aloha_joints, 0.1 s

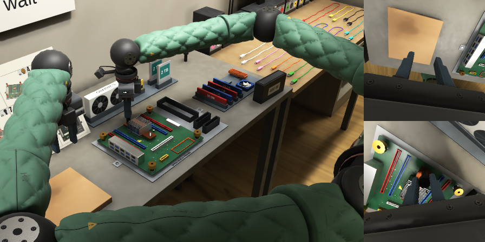R joints 91 23 -93 88 -89 87 24, 841 22 74, 0 0 -100, 66 -75 0, 22. L joints 105 57 -100 106 -82 90 -136, 759 336 176, 0 -1 -100, -6 -100 1, 42. Torso joints 633. Camera 50 830 823, 47 -67 -57, -80 -60 3
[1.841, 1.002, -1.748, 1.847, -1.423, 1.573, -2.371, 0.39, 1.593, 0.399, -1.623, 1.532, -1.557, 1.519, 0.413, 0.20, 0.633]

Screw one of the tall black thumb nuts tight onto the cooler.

[1.845, 1.002, -1.747, 1.846, -1.419, 1.578, -2.371, 0.39, 1.609, 0.400, -1.638, 1.536, -1.543, 1.512, 0.876, 0.00, 0.629]
